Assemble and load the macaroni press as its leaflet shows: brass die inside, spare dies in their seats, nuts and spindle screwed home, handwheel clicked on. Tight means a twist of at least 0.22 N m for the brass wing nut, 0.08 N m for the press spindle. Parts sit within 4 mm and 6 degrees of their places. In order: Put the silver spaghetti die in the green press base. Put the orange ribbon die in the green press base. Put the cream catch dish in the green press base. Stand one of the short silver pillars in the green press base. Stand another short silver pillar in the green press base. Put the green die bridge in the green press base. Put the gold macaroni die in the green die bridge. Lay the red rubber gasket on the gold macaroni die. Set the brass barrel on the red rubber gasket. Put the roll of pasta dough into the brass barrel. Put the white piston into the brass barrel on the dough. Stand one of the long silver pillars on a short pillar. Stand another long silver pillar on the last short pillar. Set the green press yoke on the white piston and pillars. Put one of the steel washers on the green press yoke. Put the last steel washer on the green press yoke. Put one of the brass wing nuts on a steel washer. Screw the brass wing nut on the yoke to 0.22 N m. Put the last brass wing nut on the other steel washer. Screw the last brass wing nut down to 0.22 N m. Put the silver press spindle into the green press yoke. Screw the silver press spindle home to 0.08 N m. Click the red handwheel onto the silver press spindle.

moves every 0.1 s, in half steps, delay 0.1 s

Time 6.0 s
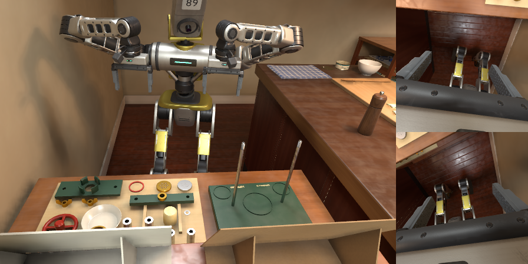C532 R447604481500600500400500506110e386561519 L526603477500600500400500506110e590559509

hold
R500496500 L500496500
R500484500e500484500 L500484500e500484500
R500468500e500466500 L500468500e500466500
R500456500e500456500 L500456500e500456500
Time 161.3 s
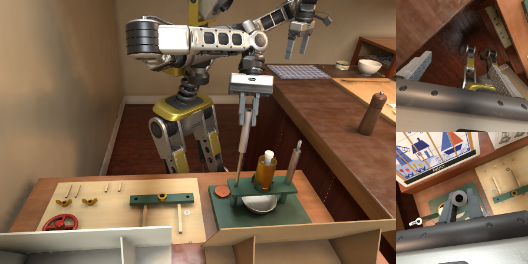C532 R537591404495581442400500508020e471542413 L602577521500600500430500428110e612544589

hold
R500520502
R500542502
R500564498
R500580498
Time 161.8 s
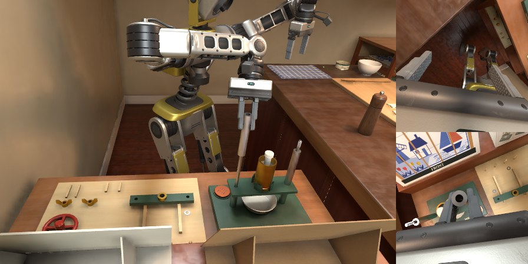C532 R537596404495581442400500508020e471544413 L602577521500600500430500428110e612544589

R500586500
R500586500e516532490
R500578500e515530492
R500568500e515526494
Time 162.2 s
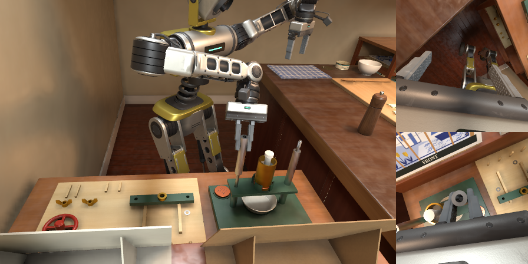C532 R537614404495581442400500508020e474551410 L602577521500600500430500429110e612544589

R500548500
R500528500
R500512500
hold
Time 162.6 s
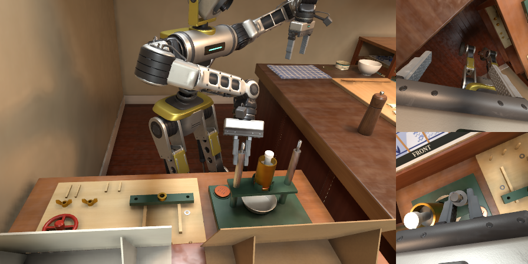C532 R537625404495581442400500508020e477556409 L602577521500600500430500428110e612544589

hold
hold
R500500500500500500510
R500500500500500500509
hold
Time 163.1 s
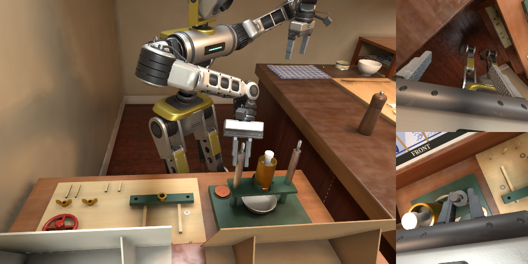C532 R537626404495581442400500508030e477556409 L602577521500600500430500428110e612544589

hold
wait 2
R502490514
R501482531
R490488541506498499500
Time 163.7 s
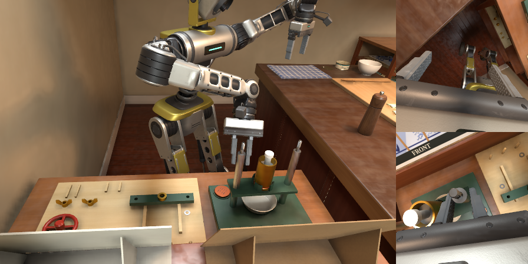C532 R537624406495581442400500508029e477555409 L602577520500600500430500428110e612544589

R473502542514496500500
R452526535520494499500
R437546527527494498500
R426556521529494498500
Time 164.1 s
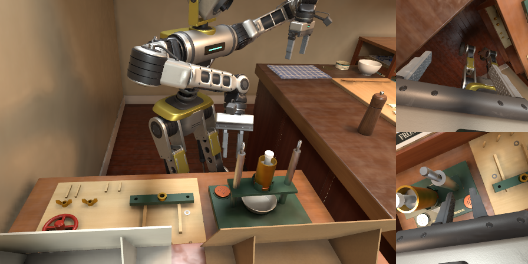C532 R529627414498588452400500505029e472556409 L602577521500600500430500429110e612544589

R420556518526492500504
R417556513524492500500
R416554507524492500507
R417554499524494502500
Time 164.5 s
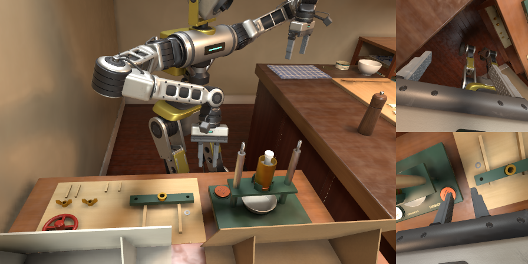C532 R512639418501595470400500499040e449564411 L602577521500600500430500428110e612544589

R416552491520494501500
R417554485520494501500
R420554483520494501500
R424552480518494501500
